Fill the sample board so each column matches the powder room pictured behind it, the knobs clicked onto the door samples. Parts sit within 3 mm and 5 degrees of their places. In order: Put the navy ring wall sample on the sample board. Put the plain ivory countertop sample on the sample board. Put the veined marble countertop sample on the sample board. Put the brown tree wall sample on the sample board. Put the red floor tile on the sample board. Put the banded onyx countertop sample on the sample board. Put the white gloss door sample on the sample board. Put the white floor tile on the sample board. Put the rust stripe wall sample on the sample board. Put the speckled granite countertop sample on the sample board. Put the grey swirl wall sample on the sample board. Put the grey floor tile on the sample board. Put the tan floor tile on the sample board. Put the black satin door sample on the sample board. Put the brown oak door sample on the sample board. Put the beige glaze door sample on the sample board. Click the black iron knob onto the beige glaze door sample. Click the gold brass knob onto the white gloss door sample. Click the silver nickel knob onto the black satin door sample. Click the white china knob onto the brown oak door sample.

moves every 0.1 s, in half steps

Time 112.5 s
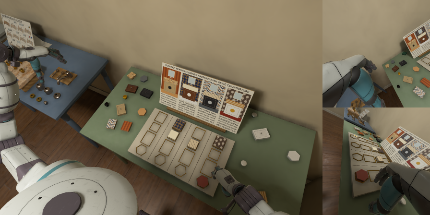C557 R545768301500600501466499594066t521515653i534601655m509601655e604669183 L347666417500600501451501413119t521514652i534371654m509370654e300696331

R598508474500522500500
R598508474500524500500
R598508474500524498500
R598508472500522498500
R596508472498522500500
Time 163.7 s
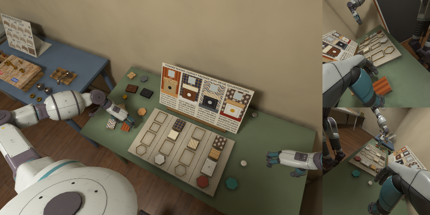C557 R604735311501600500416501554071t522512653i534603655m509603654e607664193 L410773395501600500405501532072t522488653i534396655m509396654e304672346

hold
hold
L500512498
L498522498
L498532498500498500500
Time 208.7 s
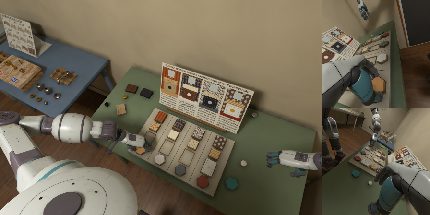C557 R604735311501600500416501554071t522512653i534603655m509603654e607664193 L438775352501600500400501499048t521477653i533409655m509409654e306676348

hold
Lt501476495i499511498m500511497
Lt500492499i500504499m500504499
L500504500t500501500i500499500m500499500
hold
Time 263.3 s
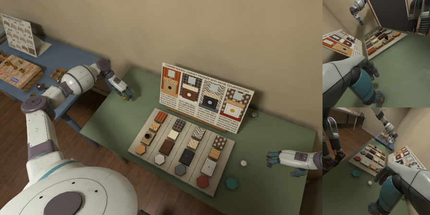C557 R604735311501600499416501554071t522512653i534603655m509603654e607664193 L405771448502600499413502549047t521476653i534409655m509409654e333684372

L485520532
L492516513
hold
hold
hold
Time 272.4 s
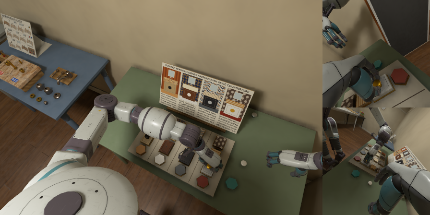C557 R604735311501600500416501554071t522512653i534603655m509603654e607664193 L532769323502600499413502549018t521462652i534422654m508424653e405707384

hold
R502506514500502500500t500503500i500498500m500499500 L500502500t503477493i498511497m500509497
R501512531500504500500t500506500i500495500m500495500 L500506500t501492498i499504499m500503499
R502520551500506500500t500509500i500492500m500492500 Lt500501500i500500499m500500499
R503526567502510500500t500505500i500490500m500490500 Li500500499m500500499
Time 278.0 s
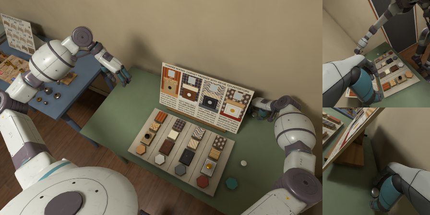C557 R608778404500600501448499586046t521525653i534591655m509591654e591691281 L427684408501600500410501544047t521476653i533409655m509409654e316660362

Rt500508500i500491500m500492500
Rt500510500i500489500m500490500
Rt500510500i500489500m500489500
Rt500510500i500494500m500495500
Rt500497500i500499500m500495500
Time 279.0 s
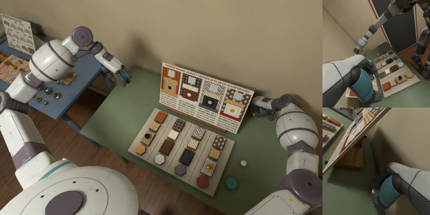C557 R607772403500600501448499585019t521537653i534577655m509576654e593689278 L427685408501600500410501544047t521476653i533409655m509409654e316660362

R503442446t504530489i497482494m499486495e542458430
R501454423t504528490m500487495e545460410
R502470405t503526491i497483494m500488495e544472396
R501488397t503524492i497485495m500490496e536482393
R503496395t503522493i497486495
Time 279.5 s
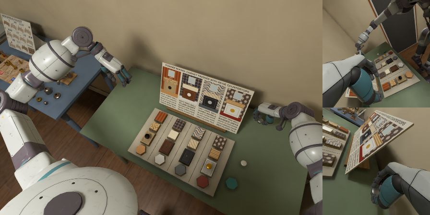C557 R608762382501600502448499586018t521537653i535576655m509576654e605680254 L427685408501600500410501544047t521476653i533409655m509409654e316659362

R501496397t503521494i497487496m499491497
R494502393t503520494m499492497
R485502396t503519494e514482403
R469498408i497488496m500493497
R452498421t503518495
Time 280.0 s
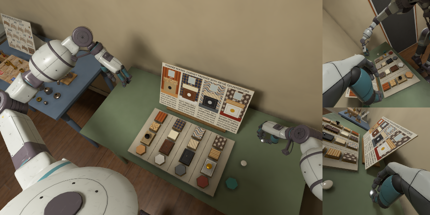C557 R605761355501600502448499586000t523549649i532568652m508571652e610676226 L427684408501600500410501544047t521476653i533409655m509409654e316659362

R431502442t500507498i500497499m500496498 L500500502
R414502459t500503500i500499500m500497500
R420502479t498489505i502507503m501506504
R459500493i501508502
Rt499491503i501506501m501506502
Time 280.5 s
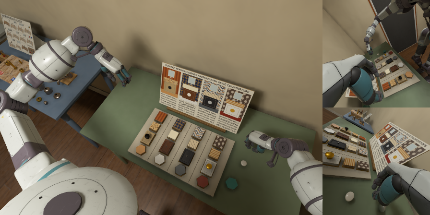C557 R588761345501600502448499586008t521545653i533572654m509572654e610674216 L427684408501600500410501544047t521476653i533409655m509409654e316659362

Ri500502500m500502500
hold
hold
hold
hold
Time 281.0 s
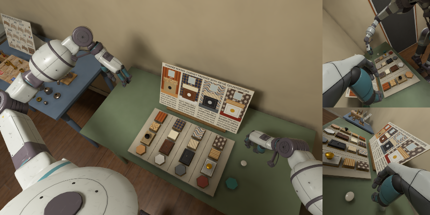C557 R588761345500600501448499585012t521542653i534574654m509574654e610674216 L427684408501600500410501544047t521476653i533409655m509409654e317659362

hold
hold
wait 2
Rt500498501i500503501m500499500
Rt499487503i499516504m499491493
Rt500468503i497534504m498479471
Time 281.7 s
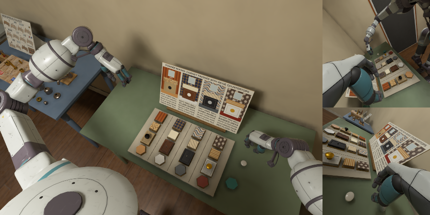C557 R588761345500600501448499585017t521538654i533580656m509572653e610674216 L427684408501600500410501544047t521476653i533409655m509409654e317659362

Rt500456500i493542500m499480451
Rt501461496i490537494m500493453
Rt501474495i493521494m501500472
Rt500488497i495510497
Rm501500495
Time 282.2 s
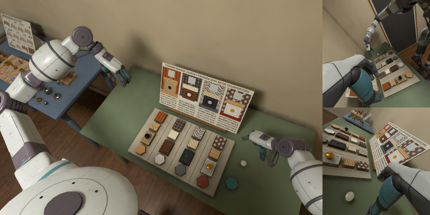C557 R588761345500600501448499585082t522488652i523626654m508553596e610674216 L427684408501600500410501544047t521476653i533409655m509409654e317659362

hold
hold
hold
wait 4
R504500501500494500500t500505501i499495501
R510502502498488500500t500509502i499489502
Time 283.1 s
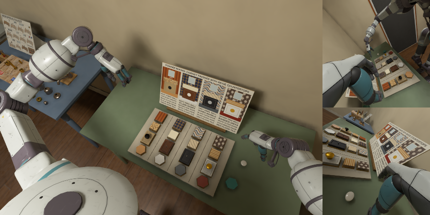C557 R588761345500600501447499585083t521487652i522628653m509554593e610674217 L427684408501600500410501544047t521476653i533409655m509409654e317659362

R517502505498480500500t500511501i500487501
R521502508500474500500t500511501i500488501
R527502509500470500500t500511500i500490500
R529504507498466500500t500510500i500490500
R531504507498464500500t500510500i500489500
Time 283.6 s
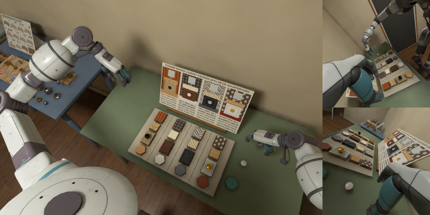C557 R594762347500600501428500569056t521505654i521608655m509554593e609678223 L427684408501600500410500544047t521476653i533409655m509409654e317659362

R529504507500464500500t500510500i500489500
R527502509500468500500t500509500i500489500e498504546
R523502508498472500500t500509500i500495500
R519500507498478500500t500509500i500495500
R514504502500484498500t500501500i500496500
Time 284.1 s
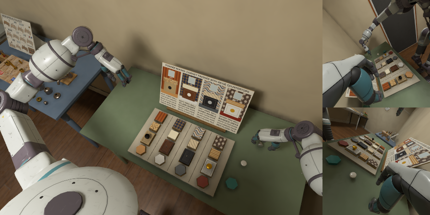C557 R601763349500600501411499546035t521519654i521595655m509554593e609680234 L427684408501600500410500544047t521476653i533409655m509409654e317659362

R506506499509492493500t501511498i502484498m500500497
R501510496518498489500t500501500i500499500m500501500
R497512491524500488500t500501500i500501500m500500501
R497512493526500488500t500499501i499507501
R497512495526500488500
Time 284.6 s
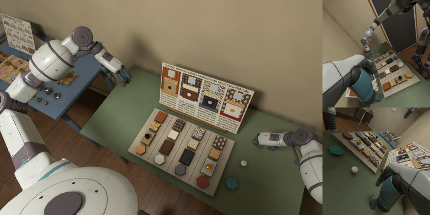C557 R602765349508598517410500543029t522523653i522591654m509554593e609681226 L427684408501600500410501544047t521476653i533409655m509409654e317659362

R497514495524500488500t500501500
R497514495524500488500
R499512496526500488500
R499514494526500488500e497500457
R499516494526500488500
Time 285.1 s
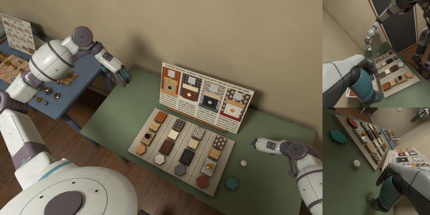C557 R602769349519590539410500543029t522524654i522592655m509554593e608682214 L427684408501600500410501544047t521476653i533409655m509409654e317660362

R499516496526500488500
R497514495524500490500
R499508496515500492500
R500502498
hold
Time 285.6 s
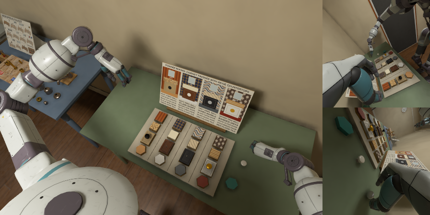C557 R602771348525581553410500543029t522524653i522592655m509554593e607683207 L427684408501600500410501544047t521476653i533409655m509409654e317660362

hold
hold
hold
R503510507500500502500
R506522515
R507528519
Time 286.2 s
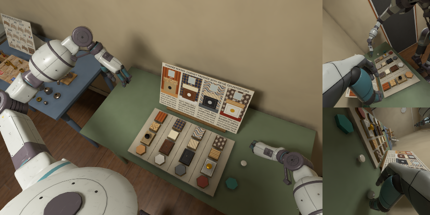C557 R602773350524581553410499543029t522524653i522592655m509554593e607685209 L427684408501600500410501544047t521476653i533409655m509409654e317660362

R509528518
R508524515
R506520511
R505512509
R501508504
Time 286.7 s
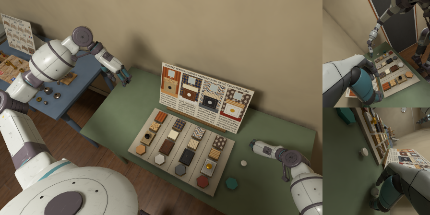C557 R604779354524581553410499543029t522524653i522592655m509554593e607690214 L427684408501600500410501544047t521476653i533409655m509409654e317660362

R502504502
hold
hold
hold
R500502498t500504500i501496500
Rt500508500i501493500
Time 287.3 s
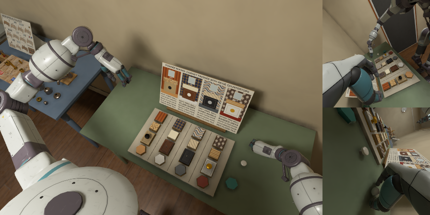C557 R604780354525581553410499543026t522526654i522590655m509554593e606690214 L427684408501600500410501544047t521476653i533409655m509409654e317660362

Rt500511500i501490500
Rt500510500i501490500
Rt500507498i501492498m500500499
Rt501518495i502482495m500500496
Rt502522493i503479493
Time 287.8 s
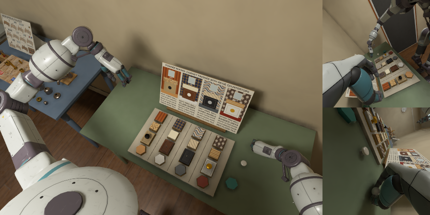C557 R604780354525581553410499543011t522536653i523580654m509554590e606690214 L427684408501600500410501544047t521476653i533409655m509409654e317660362

R500498500t502527491i504474491m500500496
R500490500m500500496
R500478500498500500500m500500496e504482499
R502462500495502503500t503525492i504476492m500500496e506472501
R502450502493504507500t503523493m500500496
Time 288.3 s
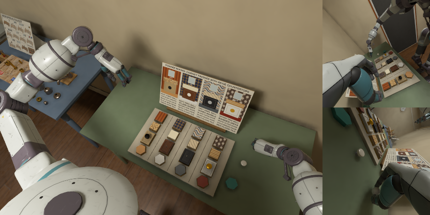C557 R605774354524583551410499544010t521537653i523580654m509554584e607687214 L427684408501600500410501544047t521476653i533409655m509409654e317659362

R502464502486506512500t503522493i504478493m500500496
R501486504481510517500t503521493i504479493m500500496
R503494507481512519500t502520494i503480494m500501497
R503496507481510517500
R503496505483510517500m500501499
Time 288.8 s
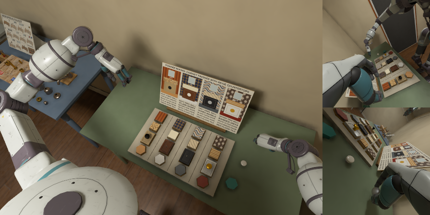C557 R605771354514593535415494552011t521537653i523580654m509555579e608684219 L427684408501600500410500544047t521476653i533409655m509409654e317659362

R501498504481510517500t503519495i503480494
R504498503481512517500t503518495i503481494
R503498505481512517500e503494531
R503500505481510517500t502518495i503482495
R505498505481510517500
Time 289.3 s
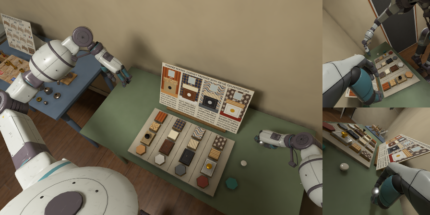C557 R605771354501599517422491562011t522536653i524580654m509556579e608684227 L427685408501600500410500544047t521476653i533409655m509409654e317660362

R505496505481510517500
R503498505481512517500
R503498505481512517500t502516495i502484495
R503500505481510517500t502515496
R505500505483510517500i502485496
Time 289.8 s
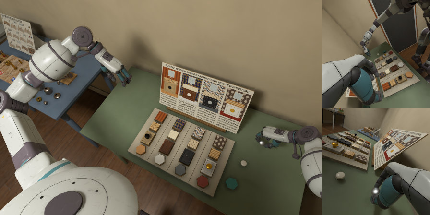C557 R605770355486599500430490571011t522536653i523580655m509556579e607685236 L427684408501600500410500544047t521476653i533409655m509409654e317660362

R503500505483510517500e496500534
R504500503481512517500
R503500505481512517500
R504502503481510517500
R504500503481510517500
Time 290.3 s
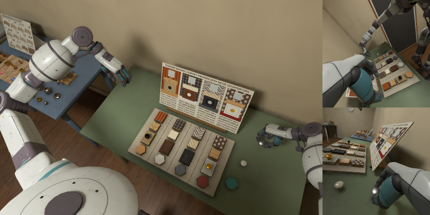C557 R605770355469594485439493579011t522536653i523580655m509556579e606687245 L427684408501600500410500544047t521476653i533409655m509409654e317660362

R506500503481510517500t501514496
R505502505481510517500
R503502505481510517500
R504504503481510515500
R504516503486510514500e486510534
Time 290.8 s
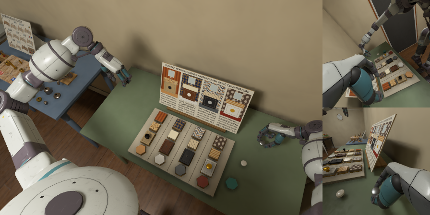C557 R606771355453584473448498585011t522536653i523580655m509556579e603690254 L427684408501600500410500544047t521476653i533409655m509409654e317660362

R502528502490506511500
R500532500493502505500
R500530500
R500522500
R500516500
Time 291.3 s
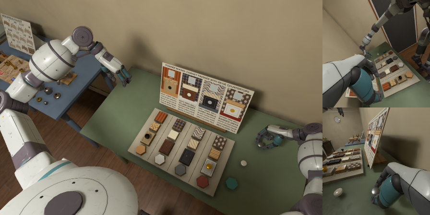C557 R606778355450581471449500586011t522536653i523580655m509556579e599694260 L427684408501600500410501544047t521476653i533409655m509409654e317659362

R500510498
R500506500
hold
hold
hold
R500498500502502500500t502511498i502489497
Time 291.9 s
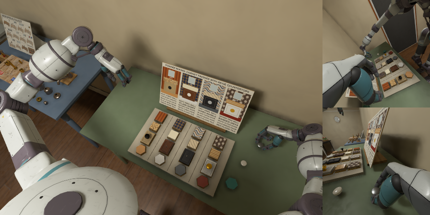C557 R606779355450582471449500586011t522536653i523580655m509556579e599695261 L427684408501600500410501544047t521476653i533409655m509409654e317659362

R500496500t500504499i500496499
Rt500499500i500501500
hold
Ri500501500
Rt500499500
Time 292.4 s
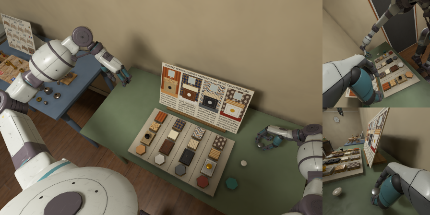C557 R606779355450582472450499587014t522534653i523582655m509556579e599695260 L427684408501600500410501544047t521476653i533409655m509409654e317659362

Rt500497500i499503500
R502498500t500493500i499506500m500499504
R506492503t500490500i499509500m500500507
R509486506m500500507
R514476511t500496500m500500508
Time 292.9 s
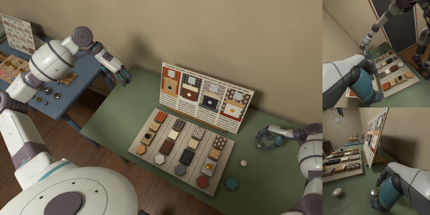C557 R607777356450582472450499587028t521525653i522591655m509555585e599694261 L427684408501600500410501544047t521476653i533409655m509409654e317659362

R518470511m500500506
R518468511m500499505
R515476509
R509486508
Rm500500501
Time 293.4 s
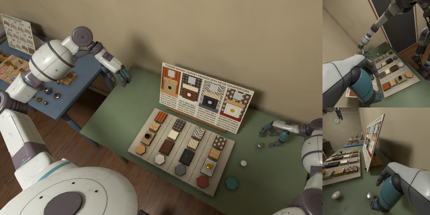C557 R611770359449582472450499587029t521524653i522592655m509554592e598692264 L427684408501600500410501544047t521476653i533409655m509409654e317659362

hold
hold
R498494498506500489500t500499500i500501500e517478468
R496488497512500480500
R497482495514500476500
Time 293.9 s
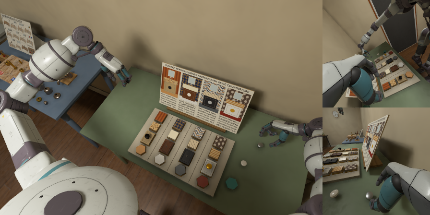C557 R611769359458587476450499586030t521523653i522593655m509554593e601688259 L427684408501600500410501544047t521476653i533409655m509409654e317659362

R495488495514500476500
R496486497514502476500
R496486499514502476500
R496488497514500476500
R496486497514500476500
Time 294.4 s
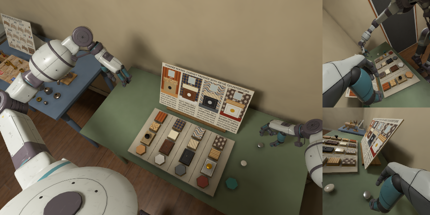C557 R611766358479597488450500587030t521523653i522593655m509554593e607682243 L427685408501600500410501544047t521476653i533409655m509409654e317659362

R496486497514500476500
R494488497514500476500e511474459
R494490497514500476500
R496488497514500478500
R496492497508500487500
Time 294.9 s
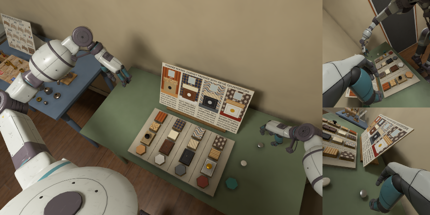C557 R611763358500600500450500587030t521523653i522593655m509554593e609676232 L427684408501600500410501544047t521476653i533409655m509409654e317659362

R498498500
hold
hold
hold
hold
Rt500499500i500502500m500500501
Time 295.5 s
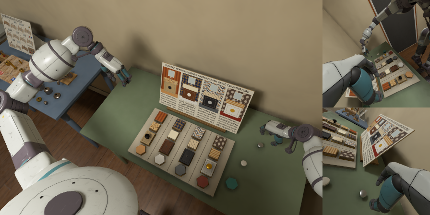C557 R611763358500600501450500587030t521523653i522593655m509554593e609675231 L427684408501600500410501544047t521476653i533409655m509409654e317659362

Rt500491502i502511502m499502514
Rt500478502i505522502m498512538
Rt500471500i509529499m499547555
Rt501475498i507524497m501571544
Rt500484497i507514497m502552522
